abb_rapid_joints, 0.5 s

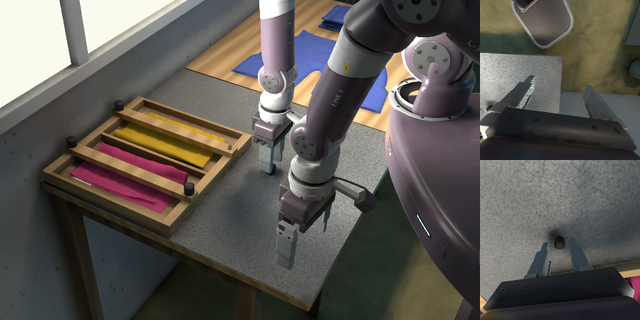R joints 38 51 21 113 -2 -5 0, 295 -375 35, 0 0 -100, 59 81 0, 37. L joints -43 19 40 104 0 16 0, 297 -30 142, 0 0 -100, 68 74 0, 94. Torso joints 772. Base. Camera 482 610 849, -9 -77 -63, -99 10 2
T_ROB_R: MoveAbsJ [38.5,50.5,21.5,112.7,-2.1,-4.9,0.1], vmax, fine, tool0;
T_ROB_R: g_MoveTo 37.4;
T_ROB_L: MoveAbsJ [-42.6,19.3,40.2,103.7,0.1,16.3,-0.1], vmax, fine, tool0;
T_ROB_L: g_MoveTo 94.0;
Set_torso [771.7];
Set_base [0.0,0.0,0.0];

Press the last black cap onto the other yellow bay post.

T_ROB_R: MoveAbsJ [38.4,53.0,21.0,111.6,-1.9,-6.0,-0.1], vmax, fine, tool0;
T_ROB_R: g_MoveTo 0.4;
T_ROB_L: MoveAbsJ [-42.6,19.4,40.2,103.6,0.1,16.4,-0.1], vmax, fine, tool0;
